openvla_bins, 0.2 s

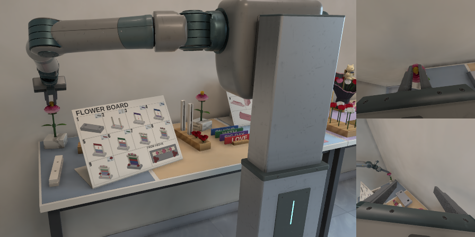R 197 -400 1577, -91 26 31, 31 -4 95, 128. L -593 -79 1407, -30 49 82, 91 -12 40, 19. Base. Camera 585, 1 -95 -31

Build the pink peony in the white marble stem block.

128 128 128 128 128 128 255 128 128 128 128 128 128 20 128 128 128
